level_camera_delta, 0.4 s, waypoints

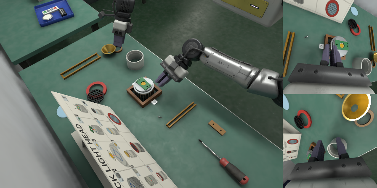R -146 590 710, -28 91 -32, 12 37 92, 36. L 34 607 475, -71 62 -33, -57 -24 78, 8. Base. Camera 1537, -6 82 57, 100 7 0

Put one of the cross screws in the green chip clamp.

R500500500 L492490527457514528499
